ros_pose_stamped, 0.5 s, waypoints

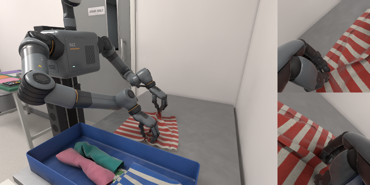R 565 -43 817, 3 1 -100, 100 8 3, 34, tips 17 23 123, 26 74 125, 6 73 125, -15 73 121. L 536 158 873, 3 0 -100, -100 -1 -3, 0, tips 16 -44 121, 24 -57 124, 6 -56 123, -13 -53 121. Base. Camera 834 -623 1260, -46 83 -32, 87 49 0
right_pose: {position: {x: 0.5654, y: -0.0428, z: 0.8167}, orientation: {x: 0.676, y: 0.736, z: 0.011, w: 0.008}}
right_gripper: {position: 0.0336}
right_thumb: {thumb_x: 0.0170, thumb_y: 0.0234, thumb_z: 0.1230}
right_index: {index_x: 0.0260, index_y: 0.0736, index_z: 0.1251}
right_middle: {middle_x: 0.0056, middle_y: 0.0733, middle_z: 0.1250}
right_ring: {ring_x: -0.0149, ring_y: 0.0730, ring_z: 0.1214}
left_pose: {position: {x: 0.5364, y: 0.1578, z: 0.8732}, orientation: {x: -0.710, y: 0.704, z: -0.010, w: 0.010}}
left_gripper: {position: 0.0000}
left_thumb: {thumb_x: 0.0165, thumb_y: -0.0442, thumb_z: 0.1209}
left_index: {index_x: 0.0244, index_y: -0.0570, index_z: 0.1241}
left_middle: {middle_x: 0.0056, middle_y: -0.0562, middle_z: 0.1233}
left_ring: {ring_x: -0.0131, ring_y: -0.0526, ring_z: 0.1208}
base: {forward: 0.0000, left: 0.0000, turn_left: 0.000}

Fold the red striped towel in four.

right_pose: {position: {x: 0.5644, y: -0.0437, z: 0.8115}, orientation: {x: 0.677, y: 0.736, z: 0.009, w: 0.008}}
right_gripper: {position: 0.0101}
right_thumb: {thumb_x: 0.0182, thumb_y: 0.0425, thumb_z: 0.1183}
right_index: {index_x: 0.0248, index_y: 0.0613, index_z: 0.1224}
right_middle: {middle_x: 0.0056, middle_y: 0.0663, middle_z: 0.1230}
right_ring: {ring_x: -0.0144, ring_y: 0.0676, ring_z: 0.1214}
left_pose: {position: {x: 0.5368, y: 0.1578, z: 0.8732}, orientation: {x: -0.710, y: 0.704, z: -0.010, w: 0.010}}
left_thumb: {thumb_x: 0.0193, thumb_y: -0.0592, thumb_z: 0.1141}
left_index: {index_x: 0.0235, index_y: -0.0464, index_z: 0.1197}
left_middle: {middle_x: 0.0056, middle_y: -0.0528, middle_z: 0.1220}
left_ring: {ring_x: -0.0133, ring_y: -0.0535, ring_z: 0.1208}
base: {forward: -0.0004, left: 0.0000, turn_left: 0.000}
